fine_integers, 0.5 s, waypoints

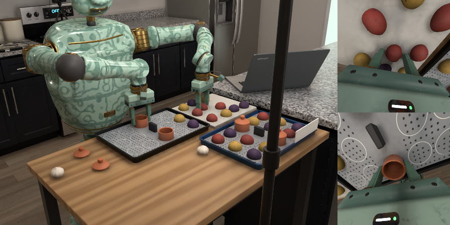R 358 24 40, 0 0 -100, -21 -98 0, 57. L 409 332 33, 0 1 -100, 18 -98 -1, 53. Base. Camera 1386 -701 596, -70 60 -39, 66 75 -3
35810,2365,3984,-31235,3237,58,5702,40894,33238,3327,-31238,-2761,-78,5302,0,0,0

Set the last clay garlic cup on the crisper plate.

35793,2362,3495,-31223,3238,36,7202,40858,33265,2688,-31247,-2762,-122,4202,-8,-6,0
